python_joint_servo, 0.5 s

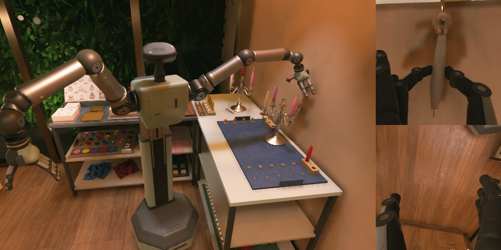R joints 149 17 122 83 40 61 68, 439 -630 360, 0 0 -100, 0 100 0, 126, tips 0 -75 145, 23 74 147, 0 74 147, -23 74 147. L joints 157 48 102 45 37 53 112, 303 937 408, 20 38 -90, -90 43 -2, 14, tips 0 17 144, 23 -87 141, 0 -15 145, -23 -78 145. Torso joints 777. Base. Camera 1221 -414 914, -78 40 -48, 45 89 1
right.servo_j([2.596, 0.297, 2.123, 1.444, 0.691, 1.060, 1.180])
right.gripper.move(0.126)
right.move_thumb(0.000, -0.075, 0.145)
right.move_index(0.023, 0.074, 0.147)
right.move_middle(0.000, 0.074, 0.147)
right.move_ring(-0.023, 0.074, 0.147)
left.servo_j([2.741, 0.838, 1.777, 0.782, 0.650, 0.925, 1.951])
left.gripper.move(0.014)
left.move_thumb(0.000, 0.017, 0.144)
left.move_index(0.023, -0.087, 0.141)
left.move_middle(0.000, -0.015, 0.145)
left.move_ring(-0.023, -0.078, 0.145)
torso.move(0.777)
base.move(0.000, 0.000, 0.000)

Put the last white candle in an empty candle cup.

left.servo_j([2.741, 0.825, 1.760, 0.859, 0.660, 0.849, 1.945])
left.gripper.move(0.000)
left.move_thumb(0.000, -0.004, 0.134)
left.move_index(0.023, -0.088, 0.141)
left.move_middle(0.000, 0.015, 0.129)
